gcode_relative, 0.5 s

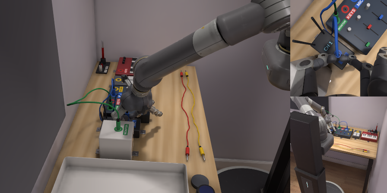R 641 210 869, 28 -29 -92, -73 -69 0, 6, tips 0 -18 158, 30 121 160, 0 12 161, -30 123 159. Base. Camera 436 1126 1564, 13 -83 -54, -98 -18 4

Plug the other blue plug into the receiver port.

G91 G1 X0.0 Y0.0 Z0.0 A0.0 B0.0 C0.0 S22.3
M100 (thumb) 0.0 -17.4 4.7
M100 (index) 0.0 -3.0 3.0
M100 (middle) 0.0 23.9 8.0
M100 (ring) 0.0 -1.0 2.0
